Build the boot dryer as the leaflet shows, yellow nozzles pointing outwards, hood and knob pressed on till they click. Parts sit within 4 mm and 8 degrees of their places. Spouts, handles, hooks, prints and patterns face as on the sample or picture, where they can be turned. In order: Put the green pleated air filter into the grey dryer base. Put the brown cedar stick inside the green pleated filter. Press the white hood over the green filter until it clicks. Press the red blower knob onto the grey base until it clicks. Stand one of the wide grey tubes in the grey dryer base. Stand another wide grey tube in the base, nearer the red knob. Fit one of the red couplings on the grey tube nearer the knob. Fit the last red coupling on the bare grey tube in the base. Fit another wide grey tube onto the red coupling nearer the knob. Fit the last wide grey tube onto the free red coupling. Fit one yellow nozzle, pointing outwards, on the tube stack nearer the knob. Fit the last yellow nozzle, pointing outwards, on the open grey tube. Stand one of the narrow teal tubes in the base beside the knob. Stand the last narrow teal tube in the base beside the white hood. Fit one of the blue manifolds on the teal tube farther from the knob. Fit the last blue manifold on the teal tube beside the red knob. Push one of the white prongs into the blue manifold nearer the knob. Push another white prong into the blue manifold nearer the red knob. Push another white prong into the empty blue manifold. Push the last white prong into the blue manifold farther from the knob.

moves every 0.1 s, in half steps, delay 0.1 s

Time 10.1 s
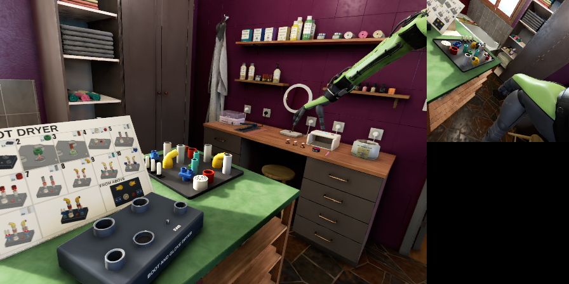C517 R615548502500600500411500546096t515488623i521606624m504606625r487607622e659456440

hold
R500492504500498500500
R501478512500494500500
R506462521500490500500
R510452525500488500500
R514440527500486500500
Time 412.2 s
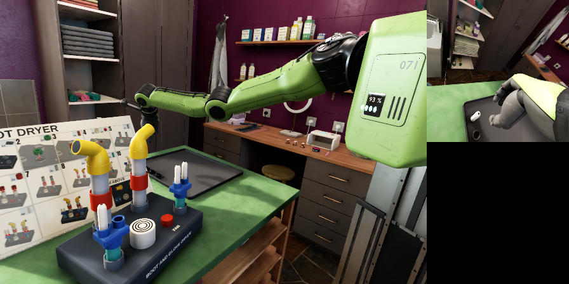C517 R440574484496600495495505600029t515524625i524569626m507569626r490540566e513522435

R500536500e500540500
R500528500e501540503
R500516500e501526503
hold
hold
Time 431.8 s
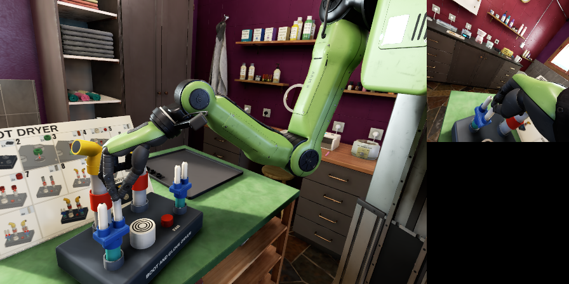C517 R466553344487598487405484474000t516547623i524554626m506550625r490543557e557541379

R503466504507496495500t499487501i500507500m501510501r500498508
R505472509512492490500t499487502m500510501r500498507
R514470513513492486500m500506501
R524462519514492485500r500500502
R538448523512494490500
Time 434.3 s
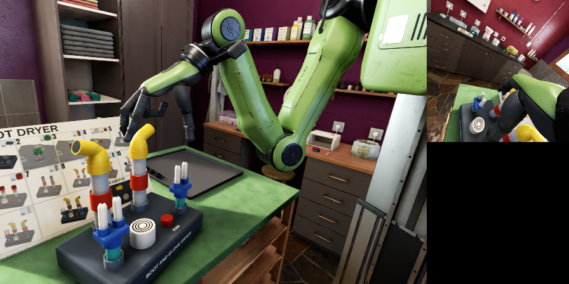C517 R482527352496600498406495467096t515490623i524604625m506605625r490540566e546538378

hold
hold
hold
hold
hold
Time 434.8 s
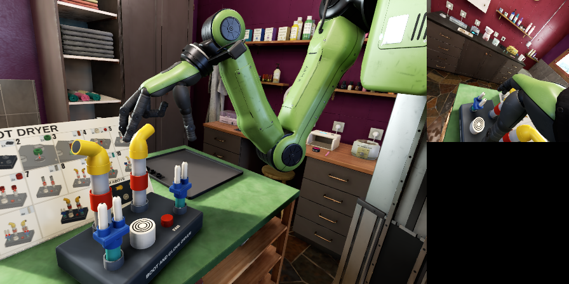C517 R482527352496600498406495467096t515488623i524605624m506606625r490540566e546538378

hold
hold
hold
hold
hold
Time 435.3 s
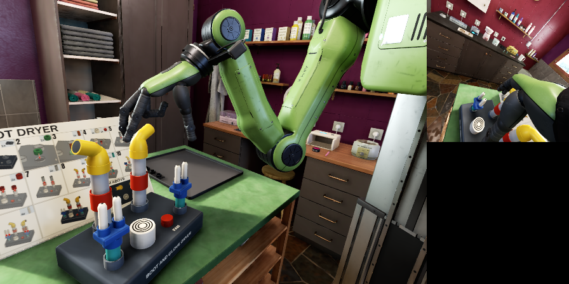C517 R482527352496600498406495467096t515488623i524605624m506606625r490540566e546538378

done
